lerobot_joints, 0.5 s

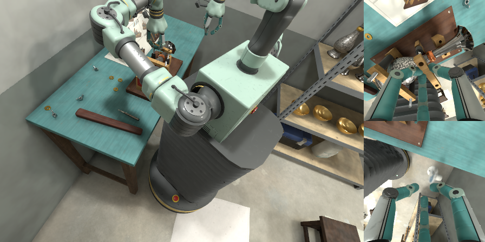R joints 133 65 -117 119 -106 113 -89, 382 -342 1030, 0 0 -100, 21 -98 0, 27, tips 0 -22 147, 18 11 147, -18 10 147. L joints 100 4 -89 82 -110 107 -22, 478 -74 976, -7 -10 -99, 42 -90 6, 9, tips 0 18 147, 6 -8 143, -5 -8 143. Torso joints 307. Base. Camera -83 478 1522, 27 -50 -83, -71 -68 18
{"right_j1.pos": 133.4, "right_j2.pos": 64.9, "right_j3.pos": -117.2, "right_j4.pos": 119.4, "right_j5.pos": -106.4, "right_j6.pos": 113.4, "right_j7.pos": -88.9, "right_grip.pos": 19, "right_thumb_x.pos": 0.0, "right_thumb_y.pos": -21.5, "right_thumb_z.pos": 146.9, "right_index_x.pos": 18.4, "right_index_y.pos": 11.1, "right_index_z.pos": 147.0, "right_middle_x.pos": -18.2, "right_middle_y.pos": 10.4, "right_middle_z.pos": 146.9, "left_j1.pos": 99.6, "left_j2.pos": 4.5, "left_j3.pos": -89.0, "left_j4.pos": 81.8, "left_j5.pos": -110.0, "left_j6.pos": 107.3, "left_j7.pos": -21.5, "left_grip.pos": 6, "left_thumb_x.pos": 0.0, "left_thumb_y.pos": 17.8, "left_thumb_z.pos": 146.6, "left_index_x.pos": 5.6, "left_index_y.pos": -8.2, "left_index_z.pos": 143.0, "left_middle_x.pos": -4.9, "left_middle_y.pos": -8.3, "left_middle_z.pos": 142.8, "t1.pos": 307.0, "forward.pos": 0.0, "left.pos": 0.0, "turn_left.pos": 0.0}

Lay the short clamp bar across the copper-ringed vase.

{"right_j1.pos": 133.4, "right_j2.pos": 65.0, "right_j3.pos": -117.2, "right_j4.pos": 119.4, "right_j5.pos": -106.4, "right_j6.pos": 113.4, "right_j7.pos": -88.9, "right_grip.pos": 19, "right_thumb_x.pos": 0.0, "right_thumb_y.pos": -21.5, "right_thumb_z.pos": 146.9, "right_index_x.pos": 18.3, "right_index_y.pos": 11.1, "right_index_z.pos": 147.1, "right_middle_x.pos": -18.1, "right_middle_y.pos": 10.4, "right_middle_z.pos": 147.0, "left_j1.pos": 97.5, "left_j2.pos": 5.1, "left_j3.pos": -89.0, "left_j4.pos": 81.4, "left_j5.pos": -109.4, "left_j6.pos": 106.3, "left_j7.pos": -22.0, "left_grip.pos": 0, "left_thumb_x.pos": 0.0, "left_thumb_y.pos": -5.3, "left_thumb_z.pos": 134.5, "left_index_x.pos": -10.4, "left_index_y.pos": 5.8, "left_index_z.pos": 129.1, "left_middle_x.pos": 11.8, "left_middle_y.pos": 6.8, "left_middle_z.pos": 128.1, "t1.pos": 307.0, "forward.pos": -0.1, "left.pos": 0.1, "turn_left.pos": 0.0}
